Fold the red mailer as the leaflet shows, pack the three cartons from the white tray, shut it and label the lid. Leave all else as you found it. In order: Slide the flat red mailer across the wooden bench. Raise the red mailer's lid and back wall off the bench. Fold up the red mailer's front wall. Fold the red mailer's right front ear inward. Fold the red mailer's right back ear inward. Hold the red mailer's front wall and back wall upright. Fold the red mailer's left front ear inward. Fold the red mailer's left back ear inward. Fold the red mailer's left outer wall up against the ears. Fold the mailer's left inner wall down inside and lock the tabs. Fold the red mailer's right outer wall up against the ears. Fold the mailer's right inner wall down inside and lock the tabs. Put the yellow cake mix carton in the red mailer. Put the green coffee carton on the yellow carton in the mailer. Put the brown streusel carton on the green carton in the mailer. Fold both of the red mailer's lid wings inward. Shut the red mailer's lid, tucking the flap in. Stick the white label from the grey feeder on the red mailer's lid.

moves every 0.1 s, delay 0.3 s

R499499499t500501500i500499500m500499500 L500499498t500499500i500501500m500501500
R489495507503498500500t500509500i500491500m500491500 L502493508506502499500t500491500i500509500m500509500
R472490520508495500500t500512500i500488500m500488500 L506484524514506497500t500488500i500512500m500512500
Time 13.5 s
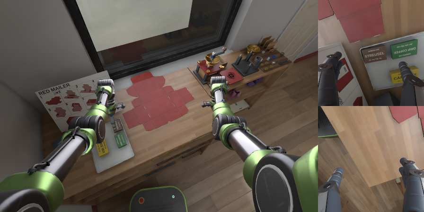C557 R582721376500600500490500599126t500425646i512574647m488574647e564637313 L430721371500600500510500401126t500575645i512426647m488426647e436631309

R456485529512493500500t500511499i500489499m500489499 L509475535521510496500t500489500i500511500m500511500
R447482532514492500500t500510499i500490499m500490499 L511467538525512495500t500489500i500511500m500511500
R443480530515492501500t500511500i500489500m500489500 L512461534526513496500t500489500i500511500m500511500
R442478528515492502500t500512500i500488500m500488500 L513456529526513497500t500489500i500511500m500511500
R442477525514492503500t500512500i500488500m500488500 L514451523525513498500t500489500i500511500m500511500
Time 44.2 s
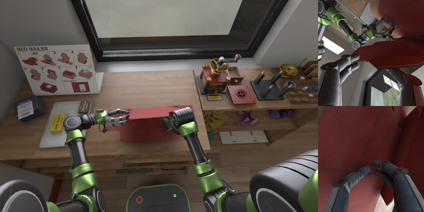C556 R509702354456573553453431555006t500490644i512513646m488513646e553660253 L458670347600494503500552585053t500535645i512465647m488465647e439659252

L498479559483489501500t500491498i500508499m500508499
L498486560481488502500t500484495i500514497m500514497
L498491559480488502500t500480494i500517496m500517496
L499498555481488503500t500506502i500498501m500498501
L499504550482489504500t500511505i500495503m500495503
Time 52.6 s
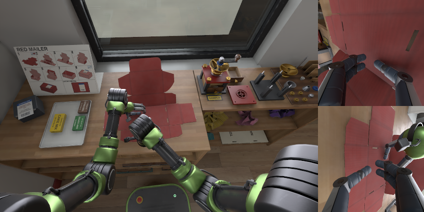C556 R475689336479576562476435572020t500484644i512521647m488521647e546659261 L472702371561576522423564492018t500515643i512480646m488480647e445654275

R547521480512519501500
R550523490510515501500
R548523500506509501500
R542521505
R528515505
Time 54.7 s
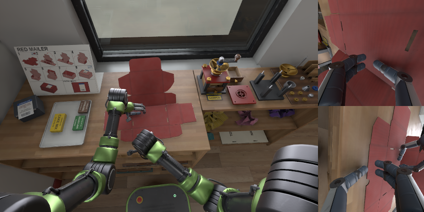C556 R476702327478577560473436572014t500485644i512516646m488515645e552660255 L472702372560577522423563492016t500514642i512480646m488480647e445654275

R499502513t500494502m500502501
Rt500494502
R500503509t500495502
Rt500496502
hold
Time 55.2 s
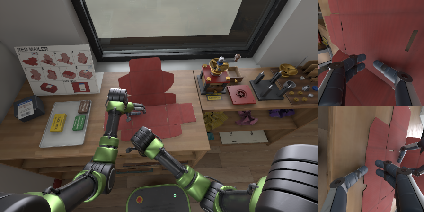C556 R475702330478577560473436572018t500483644i512518646m488518647e550660258 L472702372560577522423563493016t500514642i512480646m488480647e445654276

hold
R500505511t500497502 L501522495
R499504514t500497503 L501525495
R499503515
R499501515502501500500
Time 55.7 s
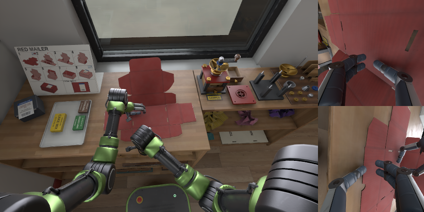C556 R475701331477578559473437573021t500480645i512518646m488518647e549660258 L472702372560576523423563493016t500514642i512480646m488480647e445654276

R500499514 L502524495
R500495514t500503501
R500493514t500506500
R500490514t500510498
R500488515t500514497
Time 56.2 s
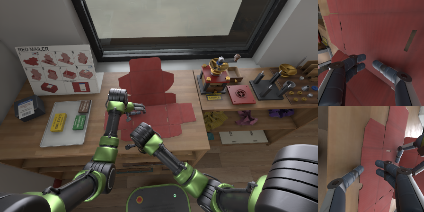C556 R475699333478578559473437573029t500472648i512518646m488518647e548660260 L472703373560577522423563493014t500512641i512480646m488480647e445654277

R500486516t500518496
R500487518t500522495
R500487520t500525494
R499488522t500527492
R498489524t500529491
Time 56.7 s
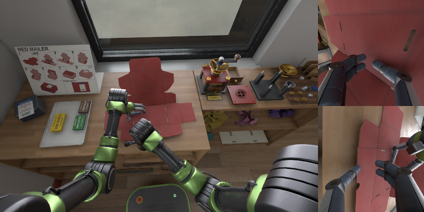C556 R475693335478578558473438574034t500467649i512518646m488518647e546659262 L472703373560577523423563493014t500512641i512480646m488480647e445654277

R498494522t500529491
Rt500526492
Rt500516495
Rt500503500
Rt500495504
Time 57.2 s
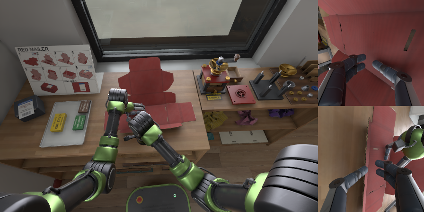C556 R475689340478578559474437573003t500498638i512518646m488518647e543659264 L471703373560577522422563493014t500511641i512480646m488480647e445654277

Rt500490506
R500501502t500486507
R501496498501499502500t500485507 L503520494
R504491491503500503500t500485505i500502500m500502500 L503517494
R513497484506506502500t500479503i500510500m500510500
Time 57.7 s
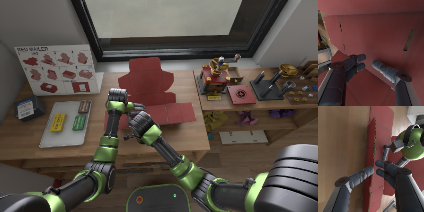C556 R474689340478576560474436572011t500490643i512518646m488518647e543659264 L472703372560577522423563493014t500511641i512480646m488480647e445654276

R524507480509514501500t500490501i500503500m500502500
R537518482511518501500t500486499i500509500m500508500
R546523489511518502500t500495499m500506500
R550522502508513502500t500498499 L502518494
R548517515t500501499i500505500m500505500
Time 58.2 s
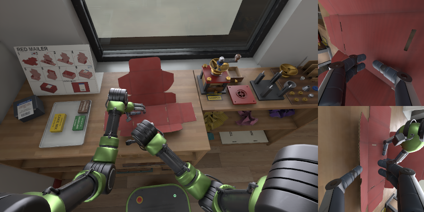C556 R482690333484570570484428568037t500470647i512524647m488524647e553660254 L472702372560577522423563492015t500512642i512480646m488480647e446654275

R538508524503502500500
R526499528503500500500t500498500i500504500m500504500
R513488530
R504480531t500496500i500504500m500504500
R498475534499500500500
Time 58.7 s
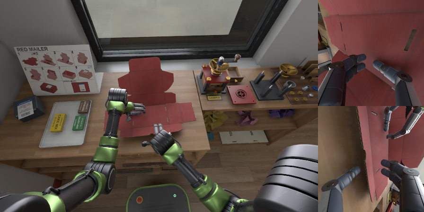C556 R500695339491563577493423563048t500467645i512532647m488531647e562659245 L472702372560577522423563493015t500513642i512480646m488480647e445654275

R496476537t500497500i500504500m500504500
R495484541498501500500m500504500
R495492542498501499500
R495501541497500499500
R495507536t500504500i500501500
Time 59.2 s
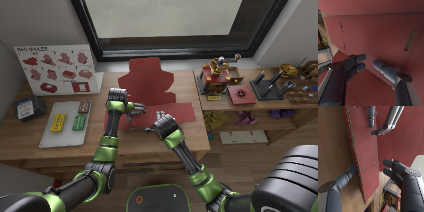C556 R500686354491564576493423564062t500458646i512537647m488537647e553660254 L472702372560577522423563493015t500513642i512480646m488480647e445654276

R496509527498500500500t500506500
R498508517t500507500
R500502504500500500500t500506499
R502496493502500500500t500505500i500499500m500499500
R504494478505500500500t500504500i500496500m500496500
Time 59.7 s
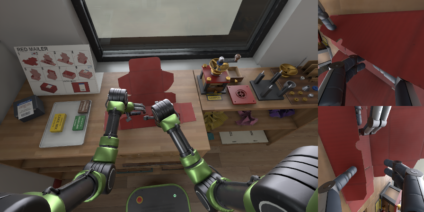C556 R499687365491567574492426567062t500458646i512538647m488538647e546659265 L472702372560577522423563493015t500513642i512480646m488480647e445654275

R507494465506500501500t500501500i500499500m500499499
R512498460505500501500
R517503463504499500500m500501500
R523508473503496500500t500499500i500501500
R527512482503490500500
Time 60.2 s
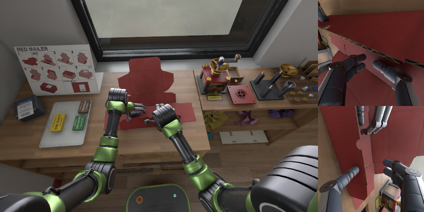C556 R502685356491563577493422562056t500463645i512536647m488536646e552660255 L472702372560577522423563493015t500513642i512480646m488480647e445654275

R528512490502481501500
R526511494501472501500
R522510497501467501500
R520509499501465501500
R517508500502464500500
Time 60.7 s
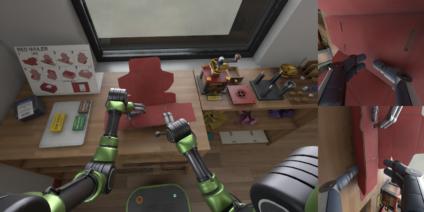C556 R512689347475560576482420557057t500462645i512536647m488537647e560658239 L472702372560577522423563493015t500513642i512480646m488480647e445654275

R515508501502463500500
R511507502501463500500
R508506503501465500500
R505504502501476500500
R502502501
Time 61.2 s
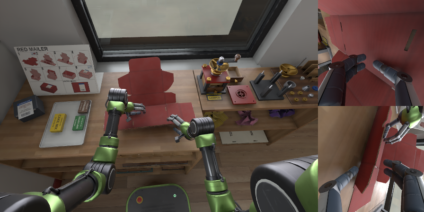C556 R519692346435558550454418535058t500462645i512536647m488537647e554658239 L472702372560577522423563493015t500513642i512480646m488480647e445654275

R500501500500496500500
hold
hold
R506500516500494500500
R510500531500487500500
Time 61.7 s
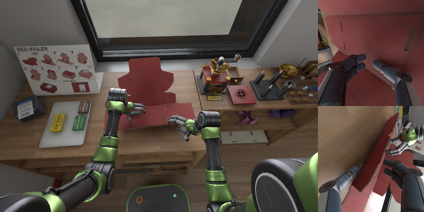C556 R520693346428557539450418527058t500462645i512536647m488537647e553659244 L472702372560577522423563493015t500513642i512480646m488480647e445654275

R503497544500477500500
R490495545499471500500
R474492540496470500500
R462493530492472500500
R456494515488478501500
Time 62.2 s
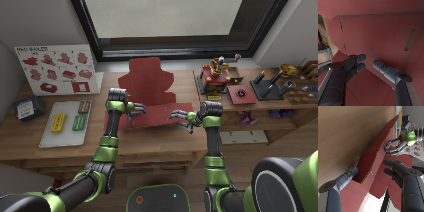C556 R521692358420557521445418515058t500462645i512536647m488537647e553659263 L472702372560577522423563493015t500513642i512480646m488480647e445654275

R455496500487483503500t500501501
R462500487487489504500
R470505480489493505500
R480507481491496505500
R489506487494498504500t500501500
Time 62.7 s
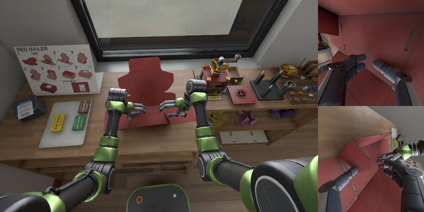C556 R502690361417554484444418510058t500461646i512537647m488537647e549654286 L472702371560577522423563492015t500513642i512480646m488480647e445654275

R499501499499500501500
R509497510504501498500
R528494516512503496500t500500499
R545494517518504495500
R555496519520505498500
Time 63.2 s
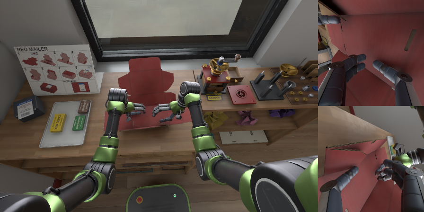C556 R500690359416551481446417512057t500463646i512537647m488537647e548654286 L472702371560577522423563492015t500513642i512480646m488480647e445654275

R554497526518504501500
R547497543515503503500
R537496561512502504500
R527496573510502505500
R518499573511503505500
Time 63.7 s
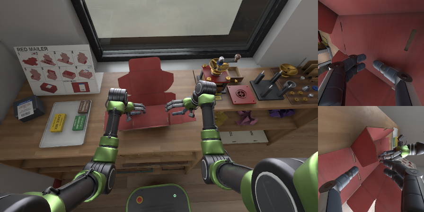C556 R520689369416554498446416494057t500462645i512537647m488537647e554655284 L472702372560577522423563493015t500513642i512480646m488480647e445654275

R505512558515504505500
R492524539518505505500
R478523515514504503500
R470511497507503501500
R473496478500502498500
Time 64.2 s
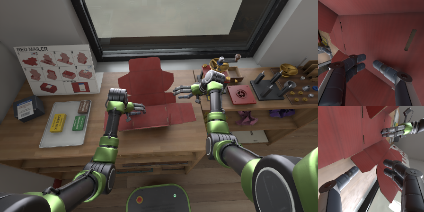C556 R527691396412546511452415479057t500462645i512537647m488537647e558647300 L472702371560577522423563492015t500513642i512480646m488480647e445654275

R480486466498502496500
R480483461498503495500
R474484464498503495500
R464489474496504498500t500500501
R457494486492504500500
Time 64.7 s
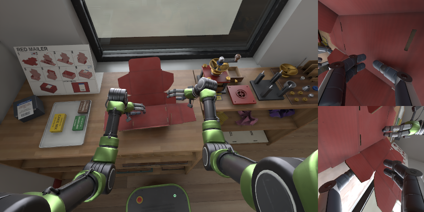C556 R517690388414548517449417477058t500462645i512537647m488537647e554653289 L472702371560577522423563492015t500513642i512480646m488480647e445654275

R457501498491504502500
R460508507492504503500t500501500
R468514512495504504500
R476516513t500502500
R486512509499502502500
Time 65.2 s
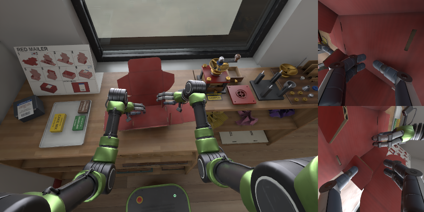C556 R501688382416551518447416489059t500461646i512537647m488537647e549654285 L472702372560577522423563492015t500513642i512480646m488480647e445654275

R497505503
R513492496500499499500
R530482490500497497500t500496500i500504500m500503500
R548482493498496494500t500492500i500506500m500506500
R560487497495495493500t500494499i500503500m500503500
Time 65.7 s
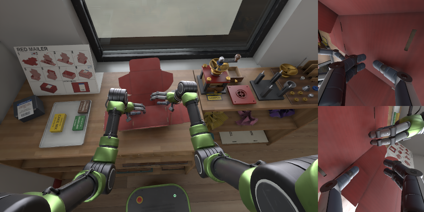C556 R496691385415549519449414492056t500463646i512537647m488537647e548653288 L472702371560577522423563492015t500513642i512480646m488480647e445654275

R559484492491494492500t500490499i500509500m500509500
R550477483491491491500t500484500i500516500m500516500
R538473478500485493500i500516500m500516500
R529473479512478496500
R523477483520474499500
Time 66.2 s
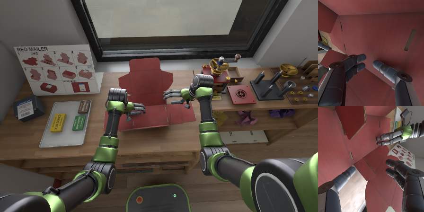C556 R520682379420560506440420493087t500447646i512551647m488551647e553653290 L472702371560577522423563492015t500513642i512480646m488480647e445654275

R519479487523473500500
R514482491524472501500
R509486494523474501500t500499500
R504492497517482500500
R501496500509491500500
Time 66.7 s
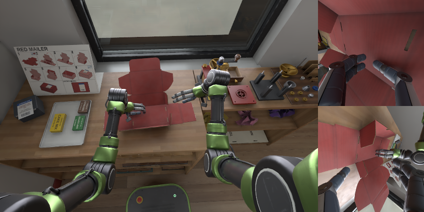C556 R529673372421561495448429453099t500442646i512557647m488558647e556654286 L472702372560577522423563492015t500513642i512480646m488480647e445654275

R500499501
hold
hold
hold
hold
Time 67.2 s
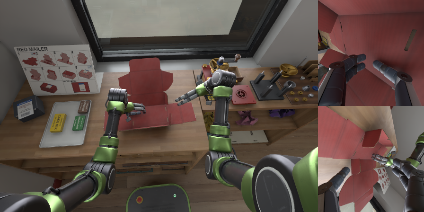C556 R531670371422562491458437435100t500441646i512558647m488558647e556655285 L472702371560577522423563492015t500513642i512480646m488480647e445654275

R499500500
R499500499
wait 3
Ri500501500
Rt500493499i500508499m500508499
Rt500478495i500523495m500523495
Rt500467488i500531489m500532489
Rt500467484i500531486m500531486
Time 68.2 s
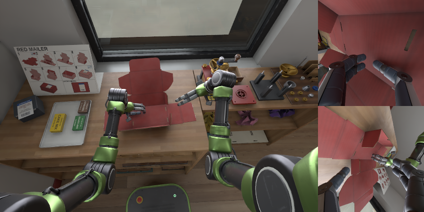C556 R531670371422562491458437435100t500441646i512558647m488558647e556655285 L472702371560577522423563492015t500513642i512480646m488480647e445654275

Rt500476485i500524486m500524485
Ri500515491
Rm500507495
Rm500505497
R498503499501499500500
